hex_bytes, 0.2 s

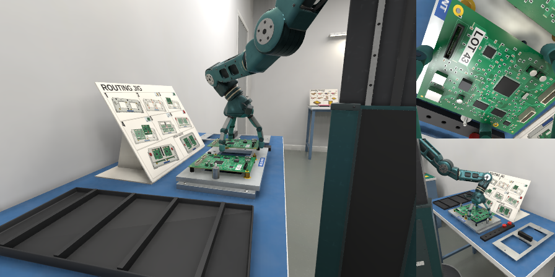R 102 170 727, 1 100 0, -96 1 29, 144, tips 0 -76 154, 70 40 152, -74 43 152. Base. Camera 232, 0 21 98, 100 2 0

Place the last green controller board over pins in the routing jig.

8117F68327FE7FC826202800800800800800800800800800800800800
